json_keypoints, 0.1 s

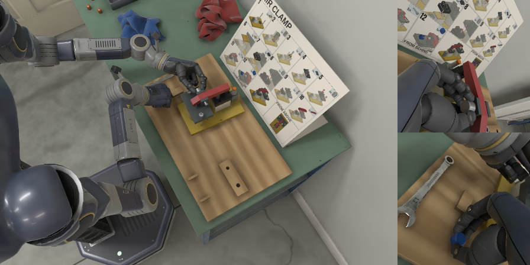R 381 120 28, 0 0 -100, 100 4 0, 12, tips 15 31 124, 24 58 125, 6 57 126, -9 40 61, -21 40 55. L 498 53 131, -6 -99 -9, -97 4 25, 11, tips 14 -32 124, 24 -57 125, 5 -59 125, -10 -43 56, -22 -42 51. Base. Camera 267 -411 1049, 16 33 -93, 88 -48 -2
{"right": {"points": [381.7, 119.7, 147.6, 365.6, 119.2, 27.6, 397.4, 120.4, 27.6], "thumb": [15.4, 30.9, 124.2], "index": [24.0, 58.3, 125.3], "middle": [6.4, 57.1, 125.8], "ring": [-9.4, 40.1, 60.7], "little": [-20.6, 39.8, 54.6]}, "left": {"points": [505.7, 171.9, 141.8, 482.9, 53.2, 135.2, 512.9, 51.9, 127.5], "thumb": [14.5, -32.4, 124.2], "index": [23.6, -57.3, 125.3], "middle": [5.5, -59.5, 124.6], "ring": [-10.3, -42.9, 55.9], "little": [-22.0, -41.8, 50.6]}, "base": [0.0, 0.0, 0.000]}

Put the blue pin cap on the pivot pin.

{"right": {"points": [381.7, 118.0, 159.0, 371.8, 118.7, 39.0, 391.8, 119.2, 39.0], "thumb": [16.2, 42.7, 120.6], "index": [22.8, 52.2, 123.2], "middle": [5.9, 50.8, 123.2], "ring": [-10.4, 40.1, 58.2], "little": [-20.5, 39.8, 53.0]}, "left": {"points": [505.7, 171.9, 141.7, 488.3, 53.0, 133.7, 507.6, 52.2, 128.7], "thumb": [15.7, -52.4, 117.3], "index": [21.5, -47.6, 121.6], "middle": [5.5, -49.8, 120.5], "ring": [-10.7, -42.4, 55.6], "little": [-21.5, -41.6, 50.9]}, "base": [0.0, 0.1, 0.000]}
